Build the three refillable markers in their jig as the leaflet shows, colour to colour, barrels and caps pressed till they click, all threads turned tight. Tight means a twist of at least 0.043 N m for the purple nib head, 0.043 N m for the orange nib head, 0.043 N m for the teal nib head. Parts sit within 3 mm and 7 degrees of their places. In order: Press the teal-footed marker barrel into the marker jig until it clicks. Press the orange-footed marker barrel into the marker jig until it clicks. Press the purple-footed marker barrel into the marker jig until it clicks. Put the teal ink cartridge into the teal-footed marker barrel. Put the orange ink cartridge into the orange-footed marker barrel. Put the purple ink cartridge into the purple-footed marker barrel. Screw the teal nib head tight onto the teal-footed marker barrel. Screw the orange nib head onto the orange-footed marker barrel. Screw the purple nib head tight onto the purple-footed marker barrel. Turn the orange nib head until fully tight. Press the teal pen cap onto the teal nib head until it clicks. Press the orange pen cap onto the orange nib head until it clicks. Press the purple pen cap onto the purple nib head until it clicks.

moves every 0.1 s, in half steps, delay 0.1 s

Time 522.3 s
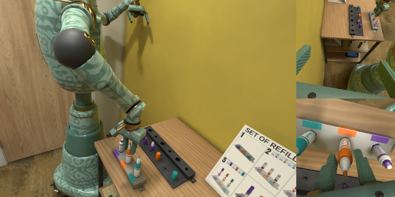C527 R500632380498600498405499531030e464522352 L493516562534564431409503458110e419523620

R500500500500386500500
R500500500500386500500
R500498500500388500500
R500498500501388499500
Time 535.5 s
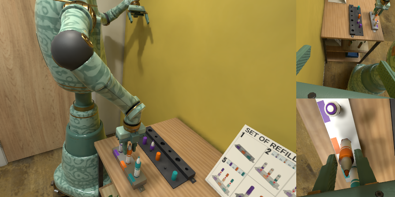C527 R500632380499600498573502568030e463523352 L493516562534564431409503458110e419523620

R500500500500388500500
R500498500500388500500
R500498500500386500500
R499500499500386500500
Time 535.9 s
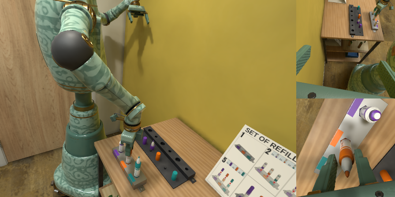C527 R500632380499600499510502600030e463523352 L493516562534564431409503458110e419523620

R499500499500388500500
R499500501500388500500
R500498500500386500500
R500500500500386500500
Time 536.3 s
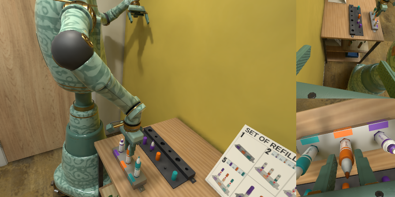C527 R500632380498600498434500575030e463523352 L493516562534564431409503458110e419523620

R500500500500388500500
R500500500500386500500
R500498500500386500500
R500498500500388500500
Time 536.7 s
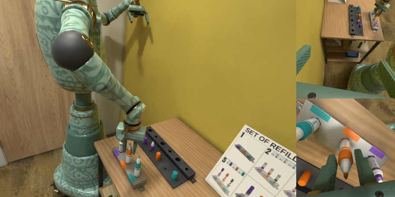C527 R500632380498600498400498491030e463523352 L493516562534564431409503458110e419523620

R500500500501388499500
R500500500501388499500
R499500499500386500500
R499498499500386500500
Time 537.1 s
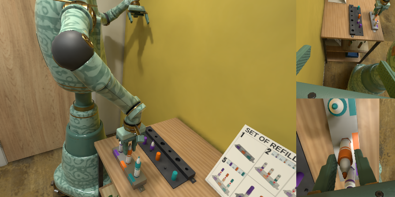C527 R500632380499600498430498428030e463523352 L493516562534564431409503458110e419523620

R500500500500386500500
R500500500500388500500
R500500500500388500500
R500498500501386499500
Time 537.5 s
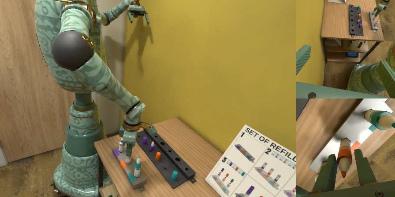C527 R500632380498600498516498401030e463523352 L493516562534564431409503458110e419523620

R500498500501394499500
R500500500500432500500
R500500500
R500500500500496500500
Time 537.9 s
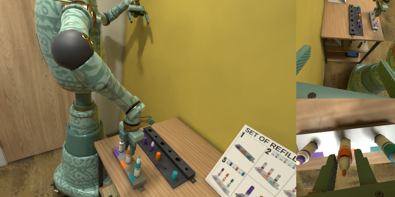C527 R500632380499600498570499428030e463523352 L493516562534564431409503458110e419523620

R500498500500500500497
hold
R500500500500500500497
hold
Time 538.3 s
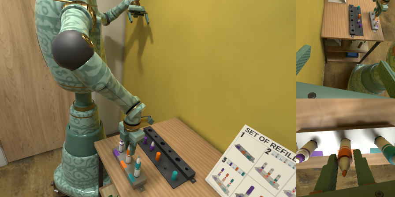C527 R500632380499600498570499428024e463523352 L493516562534564431409503458110e419523620

R499500499500500500497
hold
R499498499500508500500
R497500500500546500500
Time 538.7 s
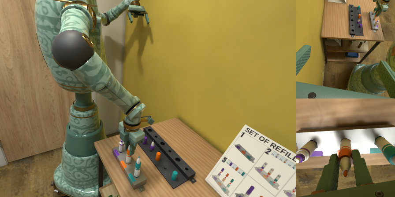C527 R500632380499600498570499428023e463523352 L493516562534564431409503458110e419523620

R499500501500588500500
R500500500500608500500
R500500500500612500500
R500500500500612500500
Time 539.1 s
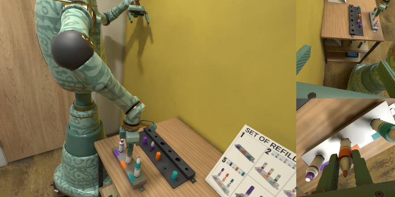C527 R500632380499600498505498400023e463523352 L493516562534564431409503458110e419523620

R500500500499612501500
R500500500500612500500
R499500499500614500500
R499500499500614500500
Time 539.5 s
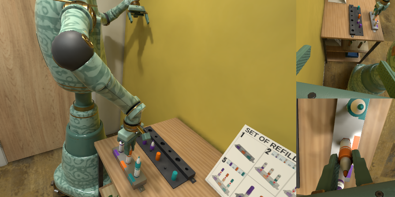C527 R500633380499600498438498421023e463523352 L493516562534564431409503458110e419523620

R499500499500612500500
R500500500500612500500
R500500500501612501500
R500500500501612501500
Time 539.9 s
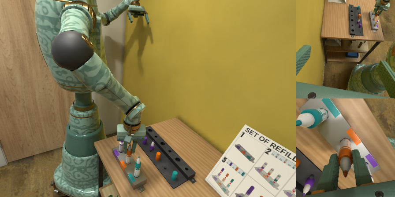C527 R500633380499600499400499502023e463523352 L493516562534564431409503458110e419523620

R497500500499612501500
R497500500499612501500
R497500500500606500500
R499500501500568500500
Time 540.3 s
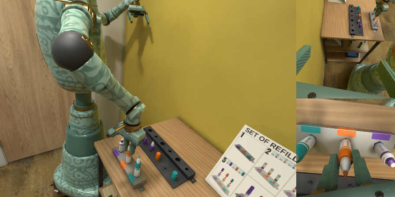C527 R500633380499600498432500573023e463523352 L493516562534564431409503458110e419523620

hold
R500500500501504501500
hold
hold
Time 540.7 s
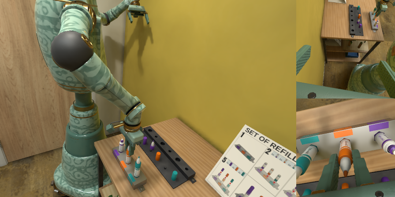C527 R500633380498600499441500580023e463523352 L493516562534564431409503458110e419523620

R499498501500500500513
hold
hold
hold
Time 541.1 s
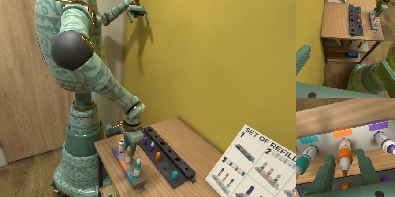C527 R500632380498600499441500581036e463523352 L493516562534564431409503458110e419523620

R500496500500498500500
R501480501500488500500
R507462507500478500500
R520454523500470500500
R534460537500464500500
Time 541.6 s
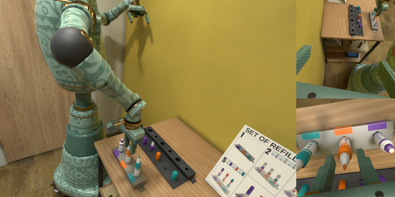C527 R500629381499600499434500576036e463520351 L493516562534564431409503458110e419523620

R545482548500460500500
R548504551500460500500
R547518552499462499500
R548524551499462499500
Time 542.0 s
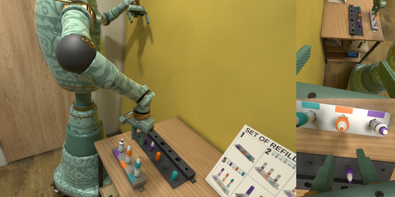C527 R510625391498600498414500552036e466531354 L493516562534564431409503458110e419523620

R548528551499462499500
R545532551501462499500
R544534549501462499500
R544534547499464499500
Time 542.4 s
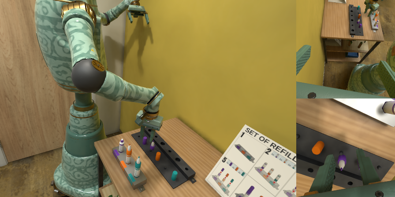C527 R519630401499600498404500529036e470543361 L493516562534564431409503458110e419523620

R538528541499468499500
R528522531500476497500
R516512518501486499500
hold
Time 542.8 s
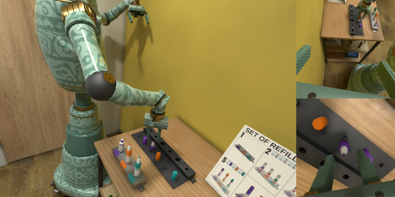C527 R528637410500600498400500505036e476553370 L493516562534564431409503458110e419523620

hold
hold
hold
hold
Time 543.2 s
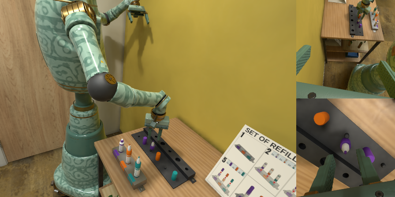C527 R528637410500600498400500504036e476553370 L493516562534564431409503458110e419523620

R500522500
R500544500
R500556500499502501500
R500552500
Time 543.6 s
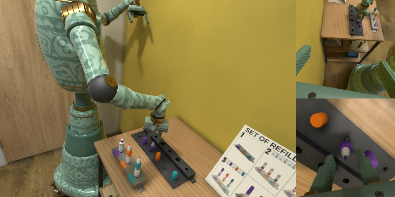C527 R528645410499600498400499504036e476557374 L493516562534564431409503458110e419523620

R499542501
R499530501
R500514500
hold
